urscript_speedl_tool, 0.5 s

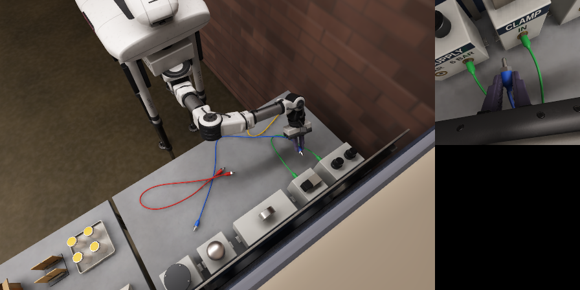R 321 1047 519, 20 83 -51, -93 0 -37, 16. Base. Camera 1177, -4 89 46, 100 5 0

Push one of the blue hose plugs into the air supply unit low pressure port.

speedl(in_tool([-0.074, -0.219, 0.009, 0.15, 0.00, -0.23]), a=5)
rq_move(254)
set_base([0.000, 0.000, 0.000])
